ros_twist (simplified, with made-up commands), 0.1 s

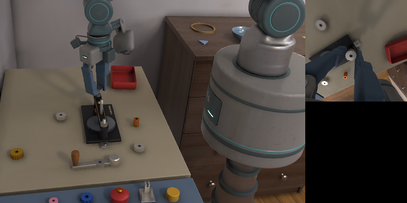R 510 -12 76, -5 -5 -100, -63 -77 7, 27. Base. Camera 523 991 652, -15 -84 -52, -99 11 10

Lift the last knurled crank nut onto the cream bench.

twist: {linear: {x: 0.001, y: -0.002, z: 0.012}, angular: {x: 0.00, y: -0.01, z: 0.24}}
gripper: {position: 0.019}
cmd_vel: {linear: {x: 0.000, y: 0.000}, angular: {z: 0.00}}
